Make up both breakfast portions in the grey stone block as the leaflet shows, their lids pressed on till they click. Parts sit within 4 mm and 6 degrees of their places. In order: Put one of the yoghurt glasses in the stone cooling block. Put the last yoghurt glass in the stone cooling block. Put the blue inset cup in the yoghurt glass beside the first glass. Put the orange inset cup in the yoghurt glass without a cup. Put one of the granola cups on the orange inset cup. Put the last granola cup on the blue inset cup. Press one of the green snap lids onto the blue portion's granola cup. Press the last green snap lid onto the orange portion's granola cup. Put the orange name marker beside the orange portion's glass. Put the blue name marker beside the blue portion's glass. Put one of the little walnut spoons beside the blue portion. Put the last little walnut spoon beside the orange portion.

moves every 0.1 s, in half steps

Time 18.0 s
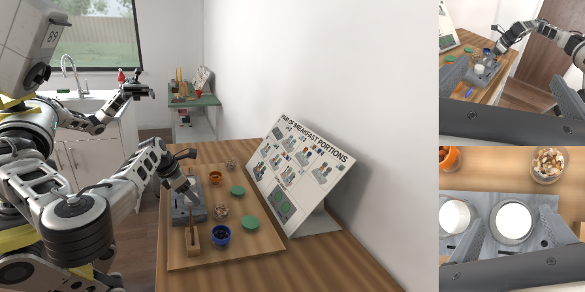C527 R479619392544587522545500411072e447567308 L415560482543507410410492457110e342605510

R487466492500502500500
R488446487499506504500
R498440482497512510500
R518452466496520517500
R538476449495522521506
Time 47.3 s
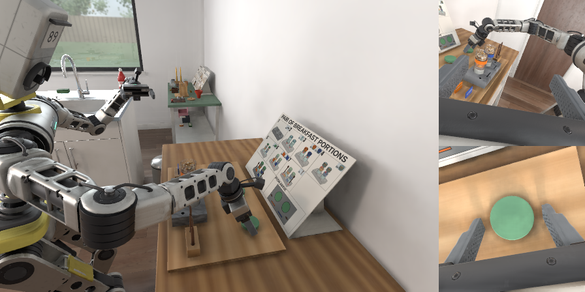C527 R526633375545589508517500401078e453571318 L415560482543507410410492457110e342605510

hold
hold
R500498500500500500465
hold
hold
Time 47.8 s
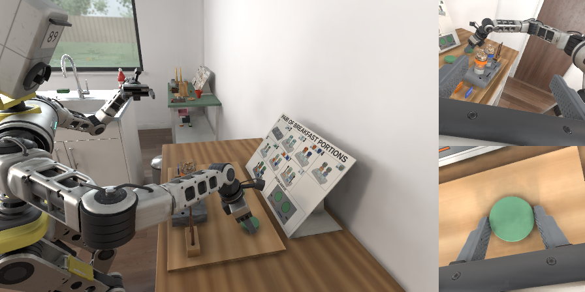C527 R526633375545589508517500401055e453571318 L415560482543507410410492457110e342605510

hold
hold
hold
R498480500
R494456499
R486428498500498500500
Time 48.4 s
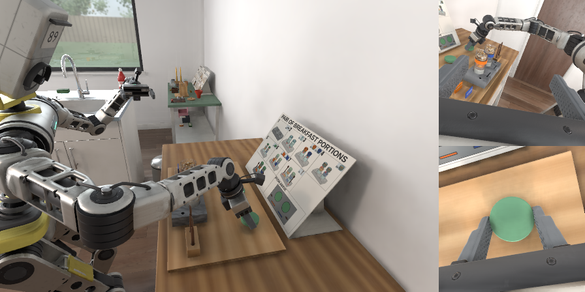C527 R525627374545589508517500401055e453570317 L415560482543507410410492457110e342605510

R479412497500496500500
R476402499500496500500
R470404502500496500500e490466485
R451418512500496502500
R432436523500496502500
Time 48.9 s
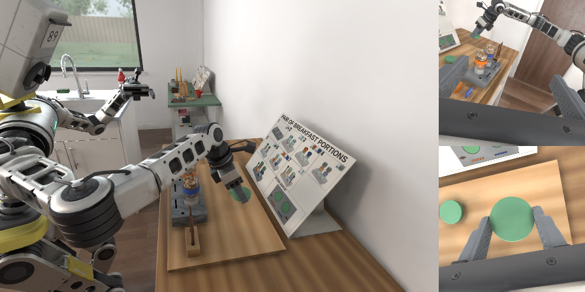C527 R515603376545589510521500402055e450562312 L415560482543507410410492457110e342605510

R417456532500496500500
R410472539
R406480540500498502500
R406482542500496502500
R406484542
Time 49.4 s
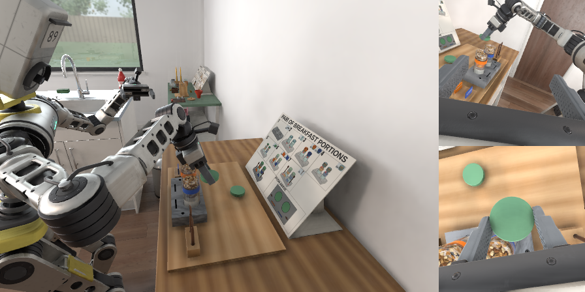C527 R494596385545589511524500403055e449560311 L415560482543507410410492457110e342605510

R412488539500496500500
R433502530
R458514519500498502500
R479514511e503494506
hold
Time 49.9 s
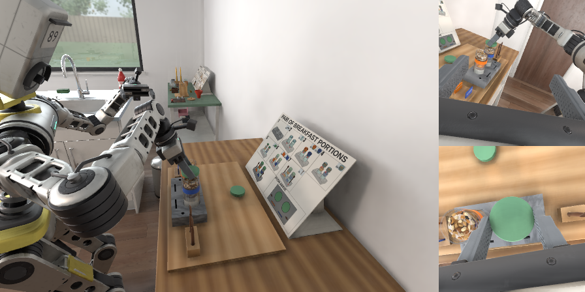C527 R478596391544589512526500403055e451559314 L415560482543507410410492457110e342605510

hold
hold
R500508500
R500514498
R500516498
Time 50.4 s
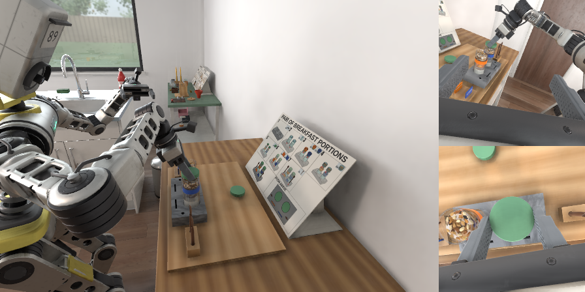C527 R478598391544589512526500403055e450559313 L415560482543507410410492457110e342605510

R500512500
R500508500
hold
hold
R500512500
R500522500
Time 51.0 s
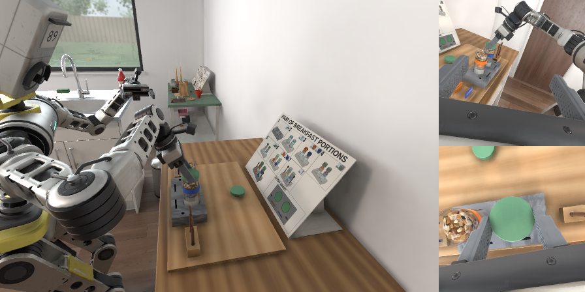C527 R478599391545588512526501403055e450559313 L415560482543507410410492457110e342605510

R500528500
R500534500
hold
R500530498
R500518500
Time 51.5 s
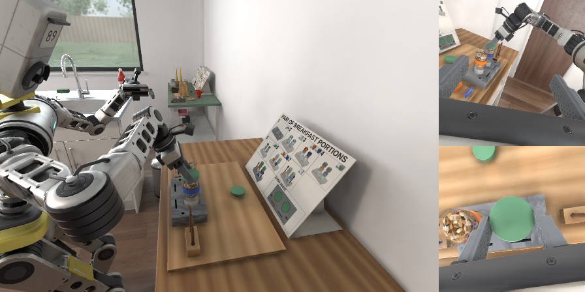C527 R478600391547588513525501403055e450560313 L414560482543507410410492457110e342605510

R500506500
R500502500
hold
hold
hold
R500502500498500502517
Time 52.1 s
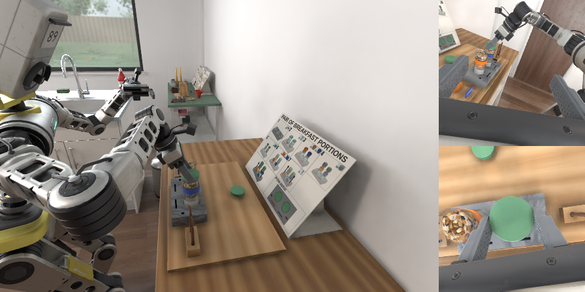C527 R479600391544589512526500403055e450560313 L415560482543507410410492457110e342605510

hold
R500502500
hold
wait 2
R496480499
R496464500500498498500
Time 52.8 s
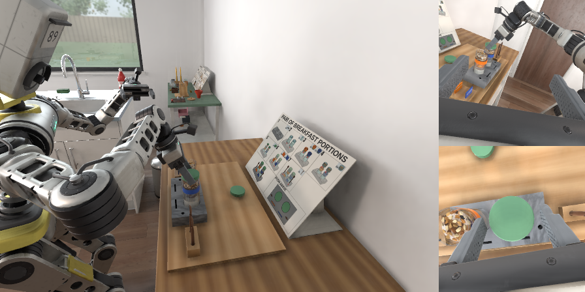C527 R478599391544589512526500403072e451559313 L415560482543507410410492457110e342605510

R525468519500494498500
R561486539500490500506
R583510550500490500500
R585526552502492498500e522502548
R585534552502492498500
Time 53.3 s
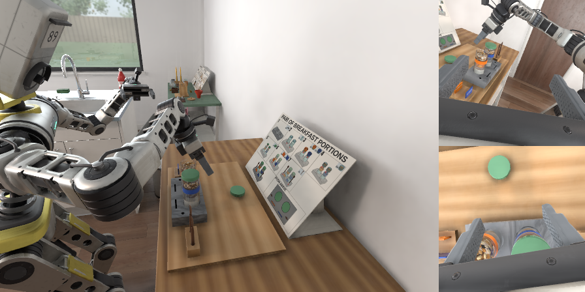C527 R493597401543589515532500405078e455558323 L415560482543507410410492456110e342605510

R585534552502492498500
R580548546500492498500
R574560541500494498500
R558576529502496498500
R544584517
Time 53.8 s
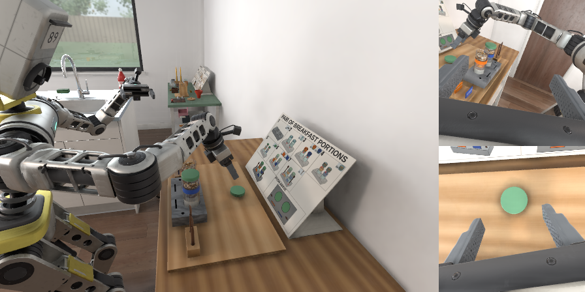C527 R513611413543589518538500408078e460564337 L415560482543507410410492456110e342605510

R529574506
R517554504
R506528501
R502510500500500500500
hold
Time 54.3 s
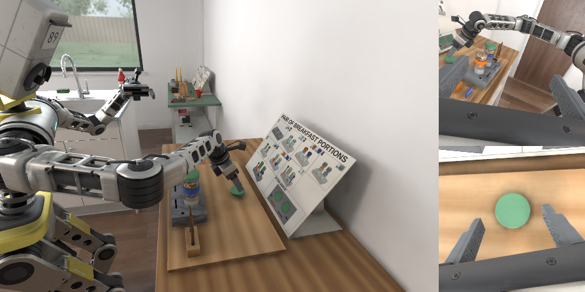C527 R517623413543588518538500408078e460569340 L415560482543507410410492456110e342605510

hold
R502514504
R507528505
R509538505
R510540503
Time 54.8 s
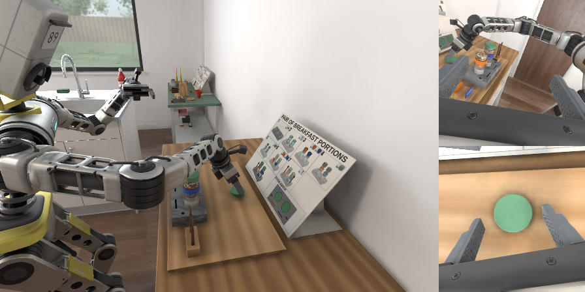C527 R518627414543588518538500408078e460571341 L415560482543507410410492456110e342605510

R508534503
R506524503
R504512501
hold
R500500500
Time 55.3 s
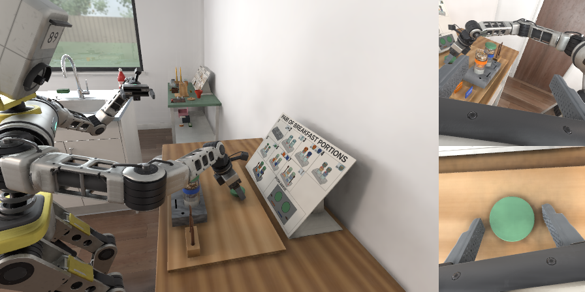C527 R520633415543588518538500408078e460574343 L415560482543507410410492457110e342605510

R500500500500500500465
R500500500
hold
hold
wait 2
R500480500
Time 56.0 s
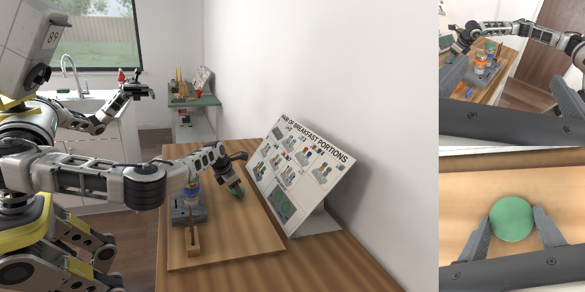C527 R520633415543588518538500408055e460574343 L415560482543507410410492457110e342605510

R498458500
R492432497500498500500e500462486
R483416496
R479406497500496500500
R475406497
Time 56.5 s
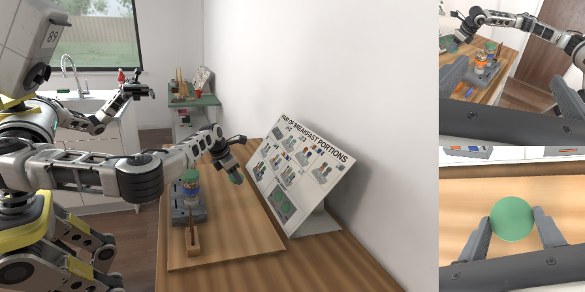C527 R517615414543588519540500408055e460565340 L415560482543507410410492457110e342605510

R464410499500496500500
R447420497500496500500
R427444497500496502500
R411464499498496502500
R403478500498496500500
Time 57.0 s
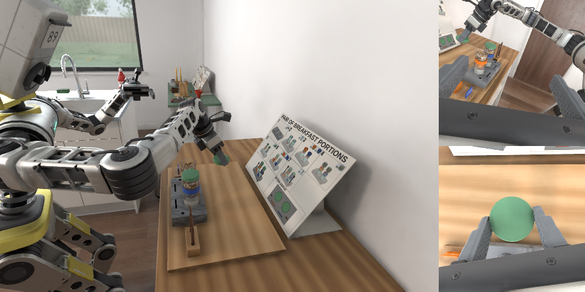C527 R501597414542588520543500410055e459558333 L415560482543507410410492457110e342605510

R401484498500496500500
R401490498
R407494498500498502500e495484493
R430506501e498488496
R456516501500498502500e500502500
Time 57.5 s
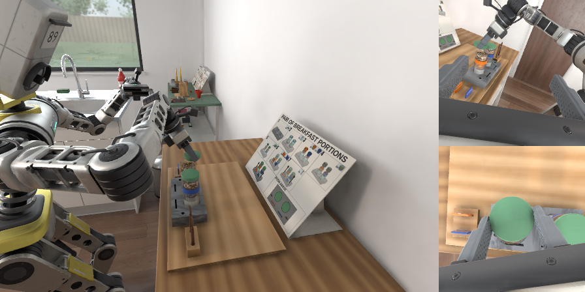C527 R477594413542588521545500411055e457555330 L415560482543507410410492457110e342605510

R478516501
hold
hold
hold
R502506502
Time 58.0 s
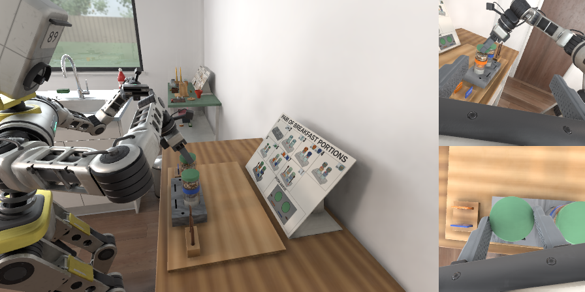C527 R474596413541588522546500411055e457556330 L415560482543507410410492457110e342605510

R502514500
R500516500
R500514500
R500508500
R500504500
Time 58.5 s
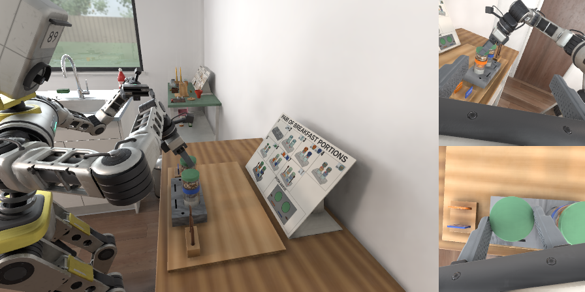C527 R474599413542588522546500411055e458558329 L415560482543507410410492457110e342605510

hold
hold
R500512500
R500522500
R500528500
R500534500
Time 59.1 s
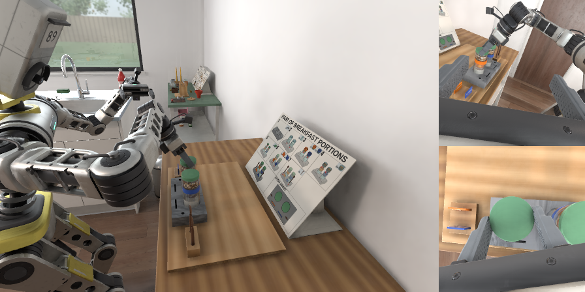C527 R474600413544587523546500411055e458558329 L414560482543507410410492457110e342605510

hold
R500530498
R500518498
R500506500
R500502500
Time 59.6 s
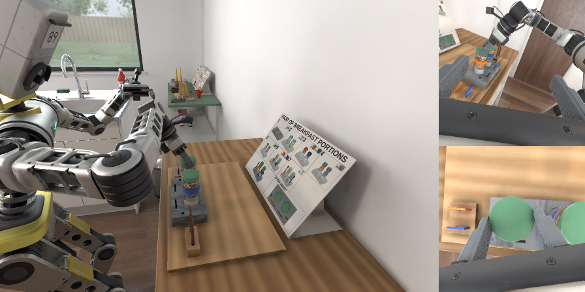C527 R474600413543588522546500411055e458558329 L415560482543507410410492456110e342605510

hold
hold
R500502500498500502517
hold
R500502500
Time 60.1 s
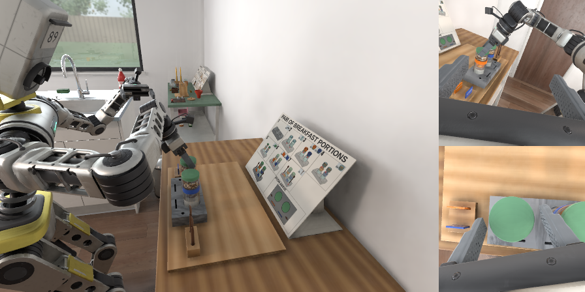C527 R474600413541589521546500411072e458558330 L415560482543507410410492457110e342605510

hold
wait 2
R491482495
R483464496
R482460520500508500500
R486468552498518502492
